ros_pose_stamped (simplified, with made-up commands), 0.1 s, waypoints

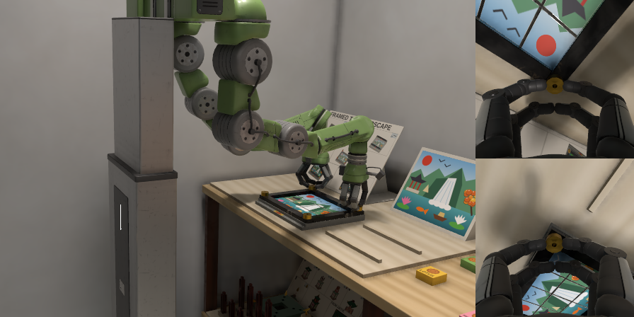R 541 -113 45, 0 0 -100, -84 -54 0, 20, tips 18 -18 131, 18 18 130, -18 7 126, -18 -8 126. L 565 135 44, -1 0 -100, -56 83 1, 20, tips 18 18 131, 18 -18 130, -18 -7 126, -18 8 126. Base. Camera -560 -1414 581, 45 86 -22, 89 -46 3
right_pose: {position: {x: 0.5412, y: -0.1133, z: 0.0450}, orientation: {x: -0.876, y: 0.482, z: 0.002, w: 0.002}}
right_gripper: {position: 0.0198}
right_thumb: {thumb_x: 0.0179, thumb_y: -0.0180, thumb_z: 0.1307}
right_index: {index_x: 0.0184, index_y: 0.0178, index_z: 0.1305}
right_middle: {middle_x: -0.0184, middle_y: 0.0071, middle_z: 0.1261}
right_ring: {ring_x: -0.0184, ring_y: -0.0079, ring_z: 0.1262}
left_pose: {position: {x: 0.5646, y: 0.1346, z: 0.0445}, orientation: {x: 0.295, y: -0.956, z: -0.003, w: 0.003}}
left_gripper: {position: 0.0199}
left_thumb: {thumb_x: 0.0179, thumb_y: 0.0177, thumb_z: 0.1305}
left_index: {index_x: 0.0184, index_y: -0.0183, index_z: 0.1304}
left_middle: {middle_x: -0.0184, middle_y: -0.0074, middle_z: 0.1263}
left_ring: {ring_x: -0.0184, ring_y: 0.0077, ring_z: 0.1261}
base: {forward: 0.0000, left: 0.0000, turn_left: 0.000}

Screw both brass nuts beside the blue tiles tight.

right_pose: {position: {x: 0.5529, y: -0.1107, z: 0.0453}, orientation: {x: -0.646, y: 0.763, z: 0.002, w: 0.001}}
right_gripper: {position: 0.0055}
right_thumb: {thumb_x: 0.0184, thumb_y: -0.0146, thumb_z: 0.1292}
right_index: {index_x: 0.0184, index_y: 0.0114, index_z: 0.1282}
right_middle: {middle_x: -0.0184, middle_y: 0.0121, middle_z: 0.1285}
right_ring: {ring_x: -0.0184, ring_y: -0.0129, ring_z: 0.1285}
left_pose: {position: {x: 0.5670, y: 0.1228, z: 0.0448}, orientation: {x: -0.047, y: -0.999, z: -0.001, w: 0.000}}
left_gripper: {position: 0.0055}
left_thumb: {thumb_x: 0.0184, thumb_y: 0.0154, thumb_z: 0.1290}
left_index: {index_x: 0.0184, index_y: -0.0128, index_z: 0.1286}
left_middle: {middle_x: -0.0184, middle_y: -0.0124, middle_z: 0.1287}
left_ring: {ring_x: -0.0184, ring_y: 0.0127, ring_z: 0.1286}
base: {forward: -0.0001, left: -0.0001, turn_left: 0.000}
